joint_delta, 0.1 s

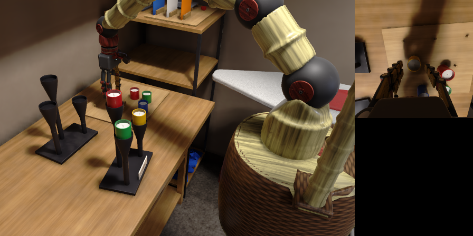R joints 19 49 21 59 0 51 -16, 737 -238 89, 0 0 -100, -5 -100 0, 62. Torso joints 258. Base. Camera 141 703 728, 25 -78 -57, -94 -34 5

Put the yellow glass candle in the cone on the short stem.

R500515504494500488500500
